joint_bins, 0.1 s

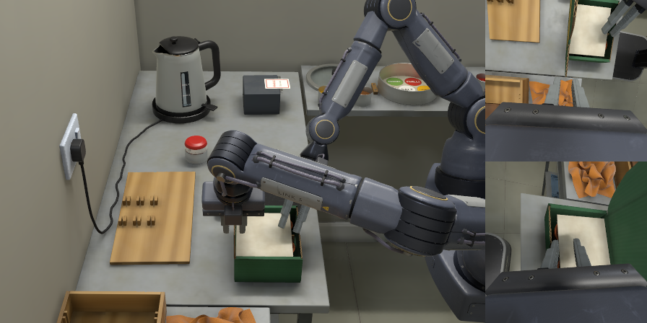R joints -12 45 13 105 16 10 -102, 492 77 90, 26 60 -76, 92 8 39, 26. L joints 28 51 59 56 -45 90 -68, 599 235 216, 2 -31 -95, -100 -9 1, 20. Torso joints 506. Base. Camera 498 1170 1046, 7 -81 -58, -100 -10 1

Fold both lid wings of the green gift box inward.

126 123 124 125 128 144 134 46 128 128 128 128 128 128 128 46 128 128 128 128
